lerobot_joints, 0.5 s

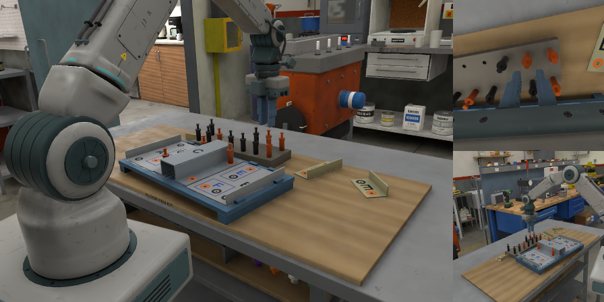R joints 8 38 -1 84 1 58 10, 636 -81 975, -1 1 -100, -33 -94 -1, 20. Torso joints 528. Camera -271 -437 1254, 83 44 -35, 45 -89 -5
{"j1.pos": 7.9, "j2.pos": 38.5, "j3.pos": -0.5, "j4.pos": 83.7, "j5.pos": 1.0, "j6.pos": 58.4, "j7.pos": 10.3, "grip.pos": 18, "t1.pos": 528.5}

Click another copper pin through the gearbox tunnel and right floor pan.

{"j1.pos": 8.0, "j2.pos": 40.3, "j3.pos": -0.5, "j4.pos": 81.0, "j5.pos": 1.0, "j6.pos": 58.8, "j7.pos": 10.2, "grip.pos": 18, "t1.pos": 528.5}
